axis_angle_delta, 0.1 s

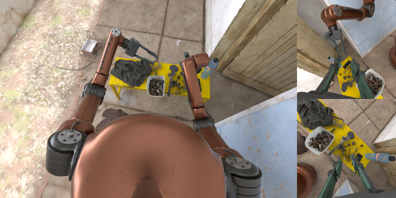R 672 -185 788, 34 3 -94, 81 -52 27, 34. L 660 64 897, -13 -90 -42, -57 42 -71, 34. Camera 90 9 1655, 36 5 -93, 15 -99 0

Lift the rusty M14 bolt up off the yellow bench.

right position: -0.1 0.1 -2.9; rotation: -0.70 -0.71 -0.10 0.1
left position: -0.1 0.0 -2.9; rotation: -0.73 0.24 -0.64 0.1
